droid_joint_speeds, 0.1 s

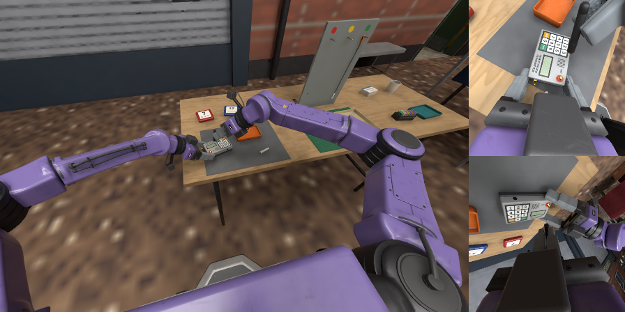R joints 91 50 94 105 83 58 -1, 565 -62 932, 33 63 -70, -68 68 28, 7. L joints 99 35 69 94 -55 -33 -18, 576 -7 845, 26 -69 -67, -94 -35 0, 71. Torso joints 633. Camera 124 -18 1344, 61 -15 -78, -24 -97 0

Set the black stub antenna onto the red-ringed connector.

[-0.02, -0.04, -0.18, 0.23, -0.46, -0.29, -0.13, 1.00, 0.00, 0.00, 0.00, 0.00, 0.00, 0.00, 0.00, 0.35, 0.000]
